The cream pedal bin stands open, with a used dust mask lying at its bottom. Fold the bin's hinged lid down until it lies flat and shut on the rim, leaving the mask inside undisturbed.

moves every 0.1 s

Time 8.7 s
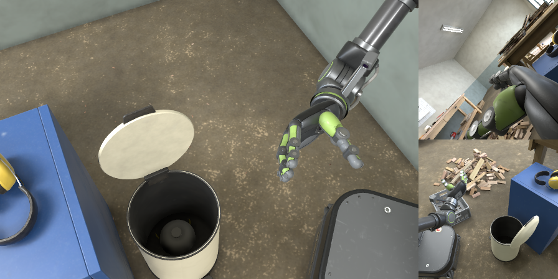C559 R540626321517488402402489485083t516498613i525600610m507602614r489602610l471598591e605591406

R500500499
R500502499
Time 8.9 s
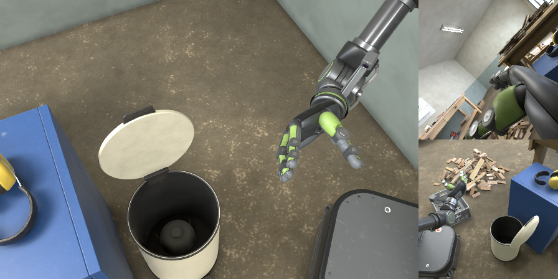C559 R540626321517488402402489485083t516498613i525600610m507602614r489602610l471598591e605591406

R500509499e500509500
R500518499e500518500
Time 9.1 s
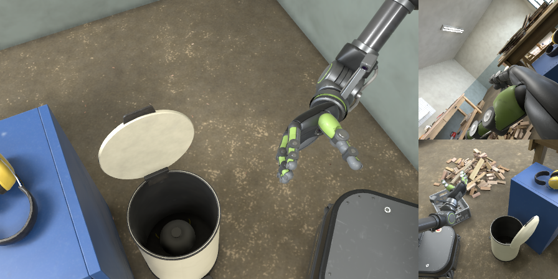C559 R540628321517488402402489485083t516498613i525600610m507602614r489602610l471598591e605592406

R500526499e500525500
R500526499e500526500
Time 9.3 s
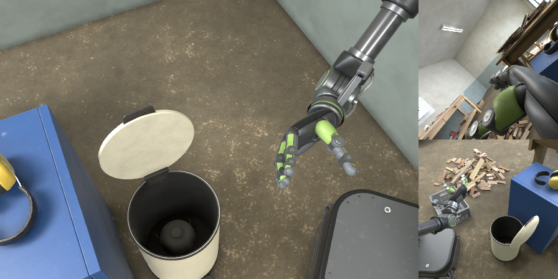C559 R540633321517488402402489485083t516498613i525600610m507602614r489602610l471598591e605596406

R500523499e502525500
R500515500e502517500
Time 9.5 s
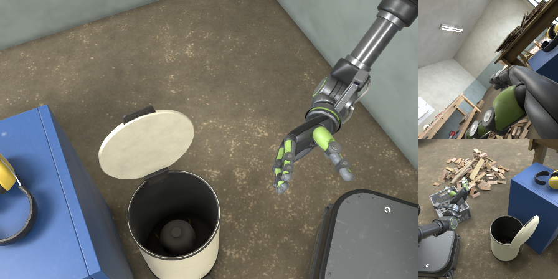C559 R540638321517488402402489485083t516498613i525600610m507602614r489602610l471598591e605601406

hold
hold
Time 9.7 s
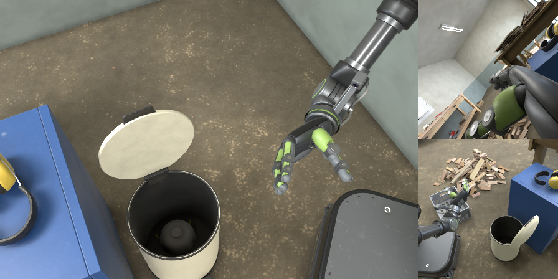C559 R540638321517488402402489485083t516498613i525600610m507602614r489602610l471598591e605603406

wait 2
R500500499
hold
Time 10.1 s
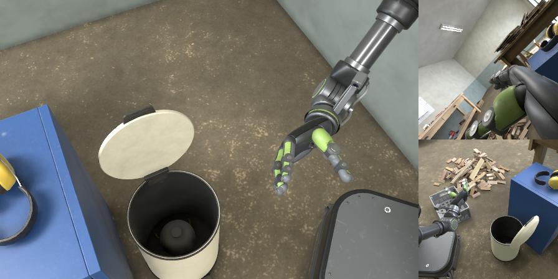C559 R540638321517488402402489485083t516498613i525600610m507602614r489602610l471598591e605603406

Re504513511
Re507527520
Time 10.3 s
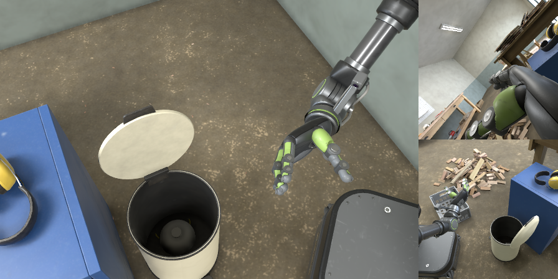C559 R540638321517488402402489485083t516498613i525600610m507602614r489602610l471598591e605604407

R500500499e509536525
Re510537523
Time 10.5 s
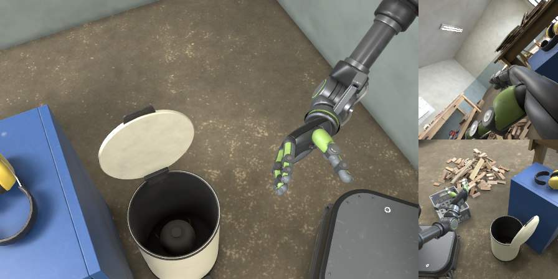C559 R540638321517487402402489485083t516498613i525600610m507602614r489602610l471598591e607611412

Re509536519
Re509533515
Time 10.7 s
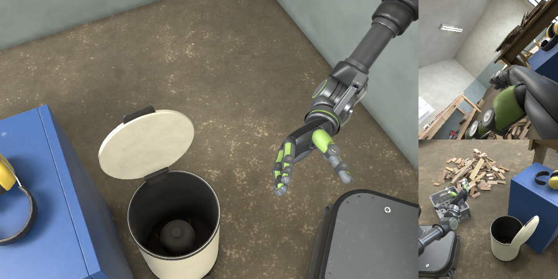C559 R540638321517488402402489485083t516498613i525600610m507602614r489602610l471598591e609618416

Re508532512
Re506530509
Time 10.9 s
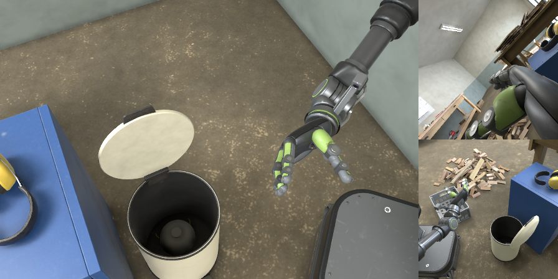C559 R540638321516488402402489485083t516498613i525600610m507602614r489602610l471598591e610624418

Re507528508
Re505526505
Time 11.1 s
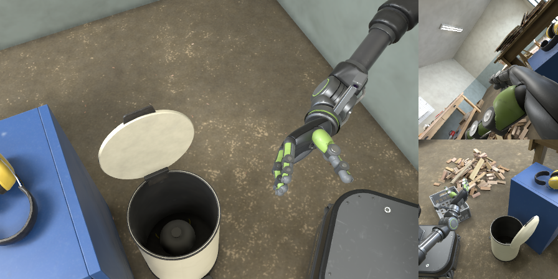C559 R540638321516488402402489485083t516498613i525600610m507602614r489602610l471598591e611629420

Re505525504
Re504524503
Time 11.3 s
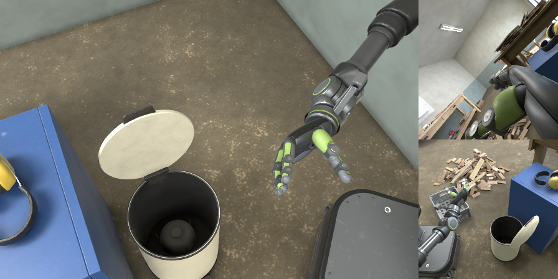C559 R540638321516488402402489485083t516498613i525600610m507602614r489602610l471598591e612634420

hold
R499500501t500503500i500497501m500497500r500497501l500498501
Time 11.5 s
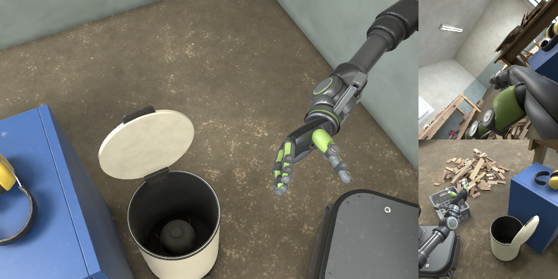C559 R540638321516488402402489485083t516498613i525600610m507602614r489602610l471598591e613638421

R493502508502504498500t500509500i500492502m500491500r500492501l501494503
R486504515505509496500t500512500i500490503m500488500r500489501l501492504
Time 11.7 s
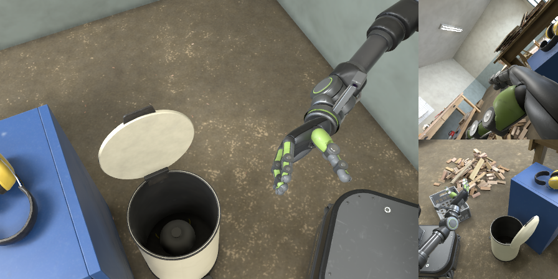C559 R539639322515488402402489486081t516501614i525597611m507599614r489598611l471595592e614637421

R478507524508514494500t500511500i500491502m500488500r500488500e516506504
R474508528509516493500t500511500i500493502m500488500r500488500l500494503
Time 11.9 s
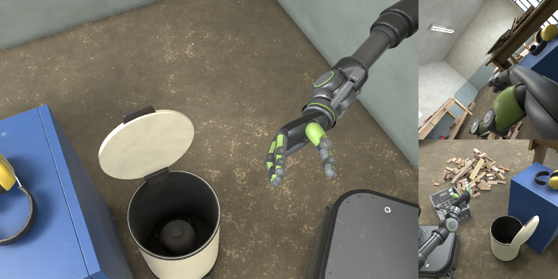C559 R536640326507493400400493494066t516509613i525591612m506591614r489590611l472591594e616637421

R470510532510518492500t500510500i500491502m500495500r500495500l500492503
R470508532511518493500t500503500m500495500r500495500l500496501
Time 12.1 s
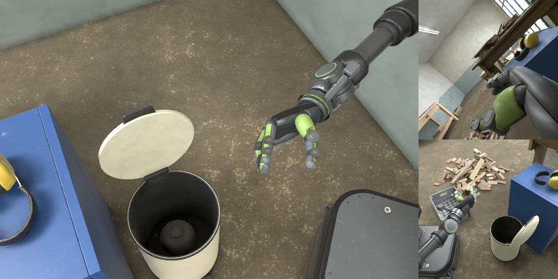C559 R530642333495499400400499505055t516514614i525587613m506585614r489584611l471587596e619638422

R470510531511518493500t500502500m500497500l500496501
R470510531510518493500t500498500i500501500m500499500
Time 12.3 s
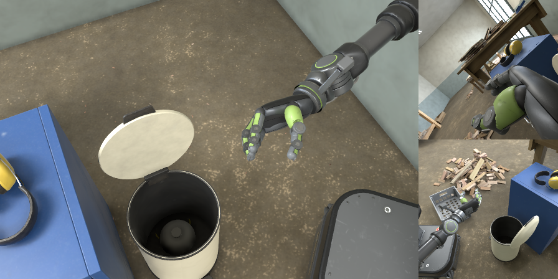C559 R524644339483506402401503517051t516516614i525583614m506584614r489583611l472583597e620635422

R470510531510518492500t500507499i500499500m500498500
R470509531511518492500t500502500i499500500
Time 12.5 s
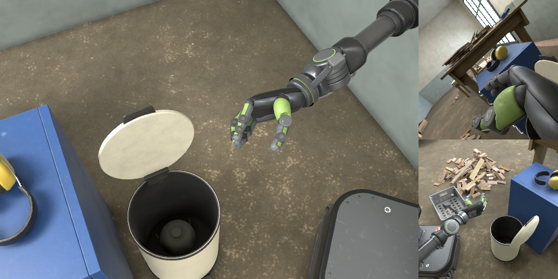C559 R518646345473513405404506528051t516516613i525584614m506583614r489582611l472580598e620633422

R470509531511518492500t500506499i500498500m500498500
R470509530511518492500t501512498i500494500m500496499
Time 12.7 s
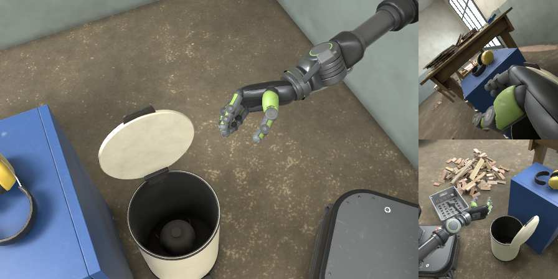C559 R512648351463522410409508540047t516519613i525582614m506582614r489582611l472580598e618630421

R470509530510518492500t500501500i500502500m500499500
R470509529511518492500t500497501i500501500m500501500
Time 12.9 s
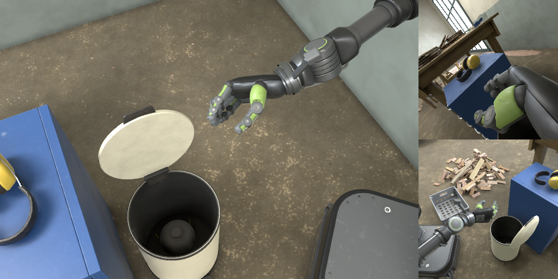C559 R506650357454530416415510551038t517525612i525580614m506580614r489582611l472580598e616627420

R470509529511518492500i500502500
R469509530511518492500
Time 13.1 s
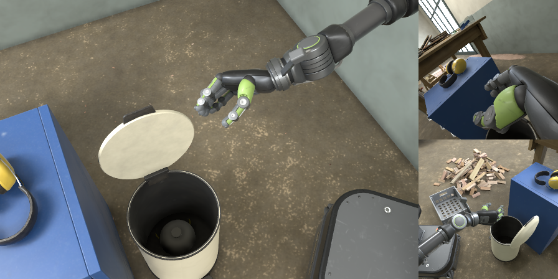C559 R500653363446538425422511561045t516520613i525582614m506581614r489582611l472581598e612624419

R469509530510518492500t500498500
R468509530511518492500
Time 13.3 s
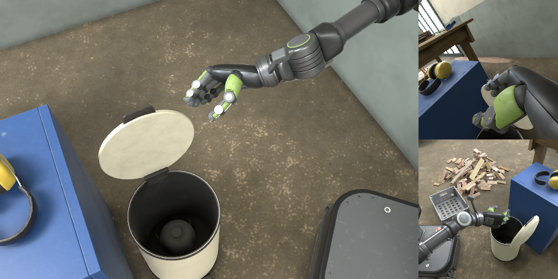C559 R494655369441546434430511570046t516519614i525582614m506582614r489582611l472581598e608622417

R469509529511518492500
R469510529511518492500
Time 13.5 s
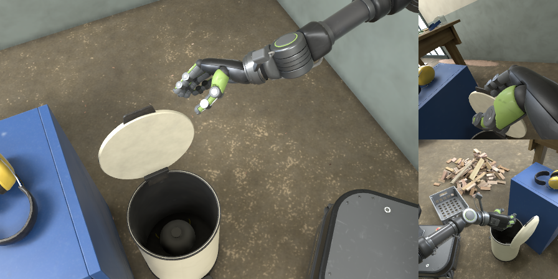C559 R488657375436553444439509578047t516519614i525582614m506582614r489582611l472581598e602619413

R468510530511518492500
R469509528511518492500
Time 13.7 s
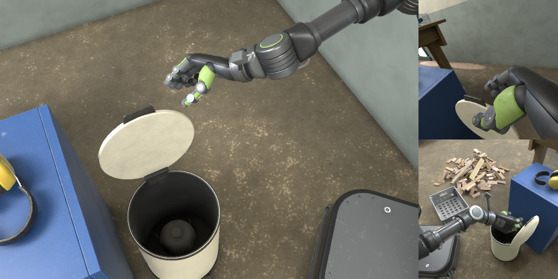C559 R482659382434560456449506586047t516518613i525582614m506582614r489582611l472581598e596617409

R474507523509515493500
R481505516507511495500
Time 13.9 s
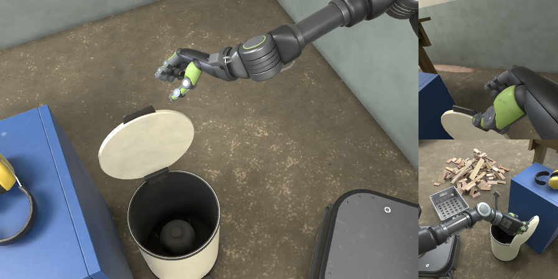C559 R476661387433566467458503591047t516518613i525582614m506582614r489582611l472581598e590616405

R489503509504506497500
R496501503
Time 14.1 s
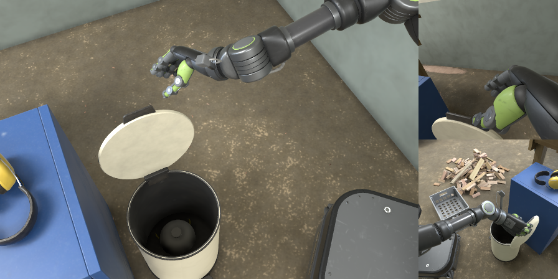C559 R474662390433569472463501593047t516518613i525582614m506582614r489582611l472581598e587616402

hold
hold
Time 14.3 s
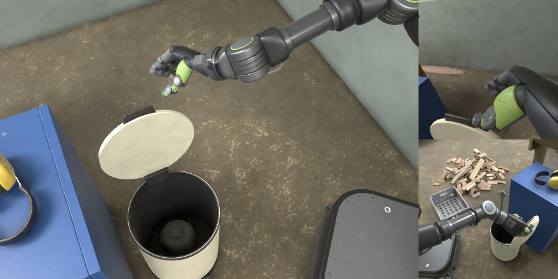C559 R473662390433569473463501593047t516518613i525582614m506582614r489582611l472581598e587616402

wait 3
R501498498
hold
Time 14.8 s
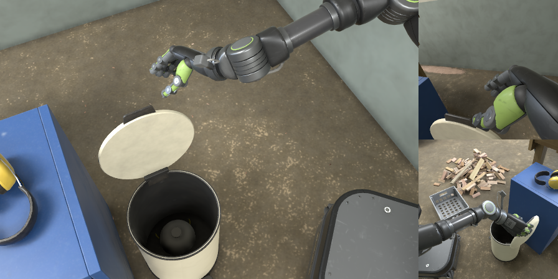C559 R474662390433569473463501593047t516518613i525582614m506582614r489582611l472581598e587616402

hold
hold
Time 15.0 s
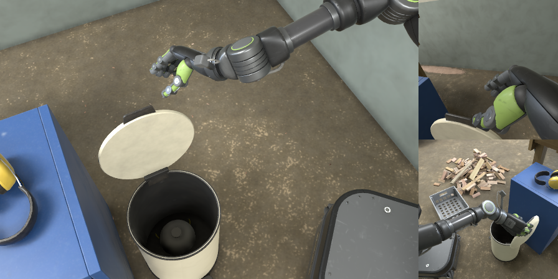C559 R474662390433569473463501593047t516518613i525582614m506582614r489582611l472581598e587616402

R493508492
R485517486500500501500
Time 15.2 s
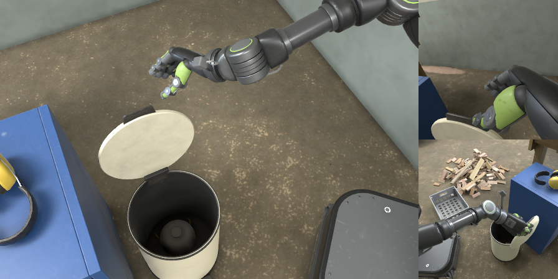C559 R472663388433569472463501593047t516518613i525582614m506582614r489582611l472581598e586617401

R477526480
R475527481t500503500m500497500r500497500l500496501
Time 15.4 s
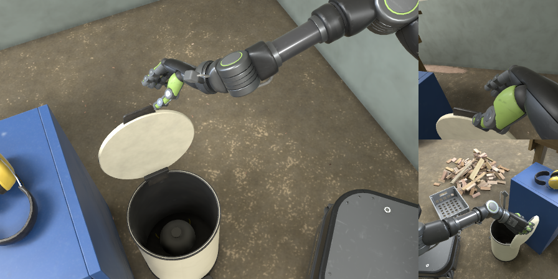C559 R468668385432568472463501593047t516518613i525582614m506582614r489582611l472581598e582619398

R476527482t500506500i500494500m500495500r500495500l500495501
R479523485i500492500r500495500
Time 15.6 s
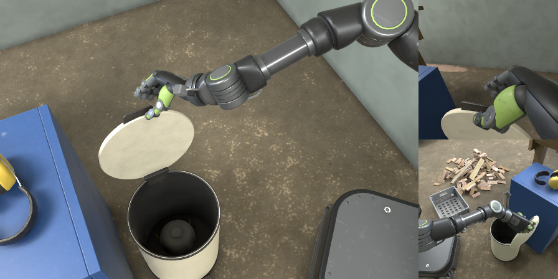C559 R463674382433568472463501593041t516522614i525579614m506579614r489579611l472577599e577623393

R484517489t500505500i500498500m500495500r500495500
R490511491501500501500t500503500i500499500
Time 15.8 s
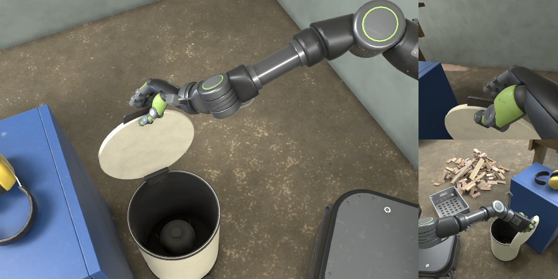C559 R460677380433568472463501593036t516524614i525576614m506576614r489576611l472576599e574626390

R498505490502500502500
R505501485504498504500
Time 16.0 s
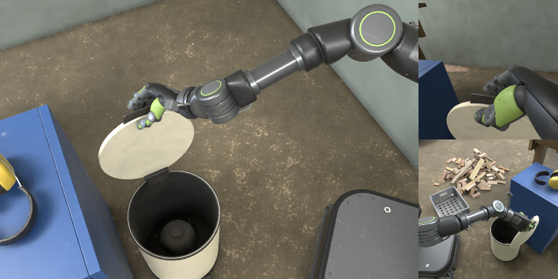C559 R460678378432568473463499593034t516525614i525577614m506575614r489575611l472576599e573627388

R511500477506496506500e502497504
R515501470508494508500
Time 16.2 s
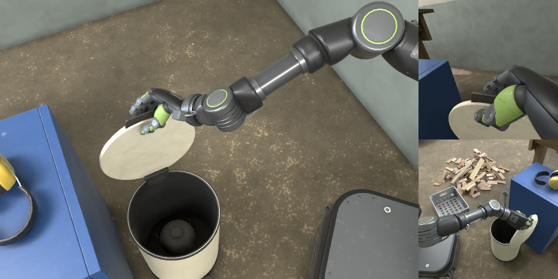C559 R462678374430566474460494592034t516525614i525576614m506575614r489575611l472576599e573626389

R518505463510493509500l500502500
R520508459512492510500
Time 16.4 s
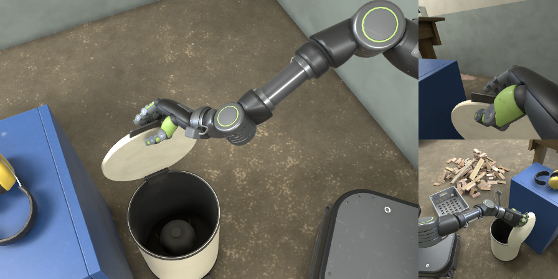C559 R465679367427564475457485589034t516526614i525576614m506575614r489575611l472577599e573626389

R521512456513490510500t500503499i500503500m500499500
R522514457514490510500t500508498i500501500m500498500
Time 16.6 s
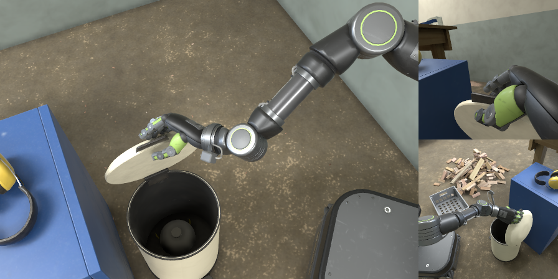C559 R469681359424561476452474584033t516527613i525578614m506574614r489575611l472578598e573626388

R521518457514489509500
R521522458515489508500i500499500
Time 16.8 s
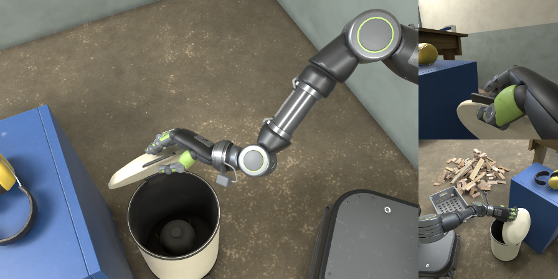C559 R473684351423559476449464578027t516532612i525578614m506573614r489575611l472578598e571627386

R520526459516489508500r500499500
R520529461516489507500i500499500
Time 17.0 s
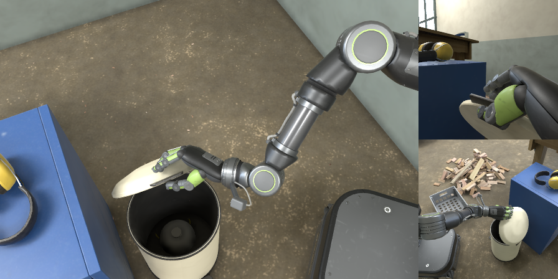C559 R477689343421557477446453569026t516533612i525577614m506573614r489575611l472578598e569629382

R519531463517489506500t500501500i500499500m500499500
R518535463518489505500t501502499i500498500r500499500
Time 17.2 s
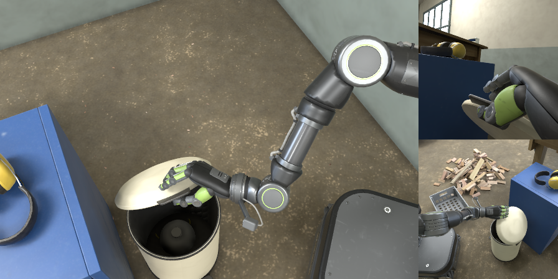C559 R480695336421557478443444560025t516533612i525577614m506572614r489575611l472578598e567633377

R517537465518489505500t500493502i500502500m500502500r499500500l500498500
R517540466518489504500i500499500m500502500r500501500
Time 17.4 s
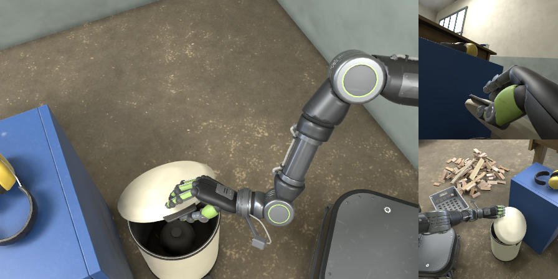C559 R483702330421557479441435548027t517531612i525577614m506573614r488574611l472577599e566637372

R516542469519490503500r500501500
R514543472520491503500i500499500e502537480
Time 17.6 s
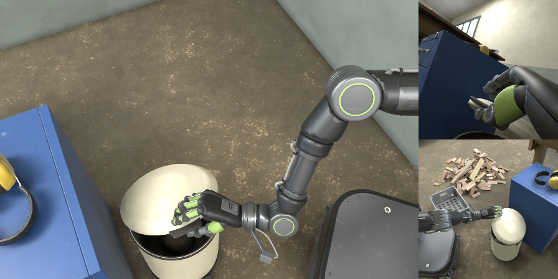C559 R486711324421558481439429536032t516527613i525576614m506574614r489575611l472576598e565643366

R512545475520491502500i500499500e506544487
R510545480519492501500r500499500l500501500e510547494
